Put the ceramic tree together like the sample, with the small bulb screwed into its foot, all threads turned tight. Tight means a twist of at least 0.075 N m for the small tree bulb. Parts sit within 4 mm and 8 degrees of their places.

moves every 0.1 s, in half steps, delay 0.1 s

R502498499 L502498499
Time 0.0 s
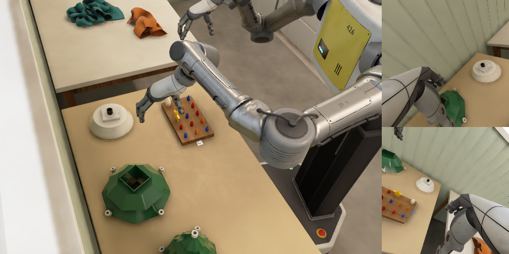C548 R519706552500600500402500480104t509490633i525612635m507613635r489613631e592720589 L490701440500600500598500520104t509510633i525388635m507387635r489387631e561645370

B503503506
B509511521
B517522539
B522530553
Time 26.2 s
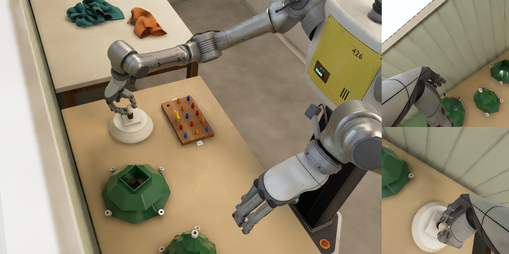C548 R457740480543588519420547464022t515529634i526568635m507568635r489546560e527701528 L547656336500600500591500541104t509510633i525388635m506387635r489387631e647619306

R508498494500398500500t499495500i500507500m500507500r500499504
R509498496498396499500t499496500r500497507
R511496497498394499500t500499500r500497507
R511496499498394499500r500499506
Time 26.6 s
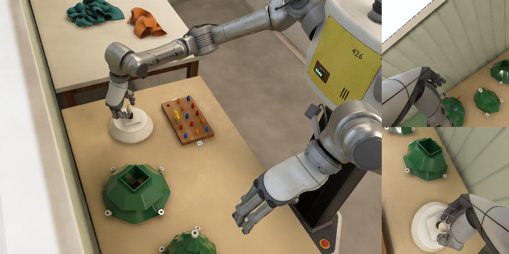C548 R457740479518588544466547419033t514525634i526574635m507574635r489544566e523695531 L547656336500600500591500541104t509510633i525388635m506387635r489387631e647619306

R512498501498396499500r500500504
R512498501500396500500r500500503
R512498503500396500500
R511498505500396500500r500500501
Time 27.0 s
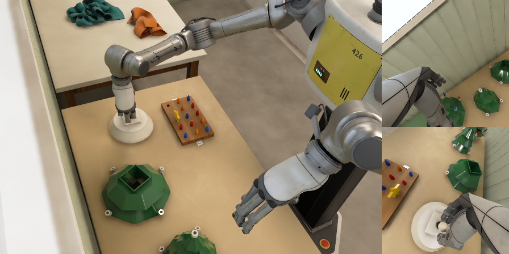C548 R458740479483588544531547418032t515526634i526575635m507575635r489543570e521690533 L547656336500600500591500541104t509510633i525388635m506387635r489387631e647619306

R510498509500396500500
R508498510501396498500
R506498510501396498500
R506498510500396500500
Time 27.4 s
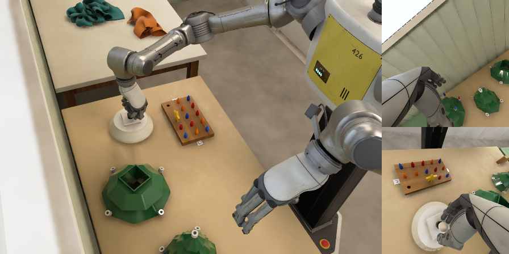C548 R458740480457588520580547462032t515526634i526575635m507575635r489544571e519686537 L547656336500600500591500541104t509510633i525388635m506387635r489387631e647619306

R503498511500394500500
R501498511500396500500
R499498512500396500500
R499498512500400500500
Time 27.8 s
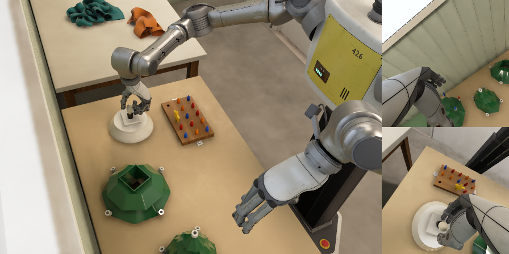C548 R458740481455588485584548528032t515526634i526575635m507575635r489544571e519680541 L547656336500600500591500541104t509510633i525388635m506387635r489387631e647619306

R498498508500416500500
R498498506500438500500
R499498502500466500500
hold
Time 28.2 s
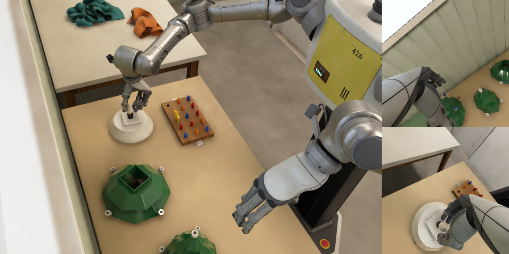C548 R458740481467588466562547562032t515526634i526575635m507575635r489544571e518677544 L547656336500600500591500541104t509510633i525388635m506387635r489387631e647619306

hold
hold
Rt500503500i500496500m500497500
Rt501506500i500495500m500494500
Rt501509501i500495500m500491501
